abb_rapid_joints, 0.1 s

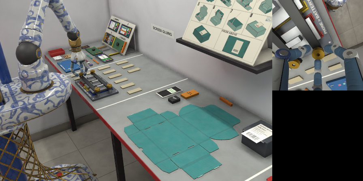R joints -49 40 -8 115 10 25 -86, 371 279 67, 2 0 -100, -50 86 -1, 37, tips 0 -27 146, 23 13 146, -22 14 146. Torso joints 558. Base. Camera -121 -1381 808, 41 78 -47, 86 -50 -7
MoveAbsJ [-48.6,39.8,-7.7,115.0,10.0,25.0,-86.4], vmax, fine, tool0;
g_MoveTo 36.6;
Set_thumb [0.0,-26.6,146.2];
Set_index [22.8,12.8,146.4];
Set_middle [-22.4,13.6,146.3];
Set_torso [557.7];
Set_base [0.0,0.0,0.0];

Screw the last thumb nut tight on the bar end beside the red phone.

MoveAbsJ [-42.8,39.6,-0.5,115.0,-1.2,24.8,-105.7], vmax, fine, tool0;
g_MoveTo 36.5;
Set_thumb [0.0,-25.8,146.1];
Set_index [22.5,12.8,146.3];
Set_middle [-22.5,13.7,146.2];
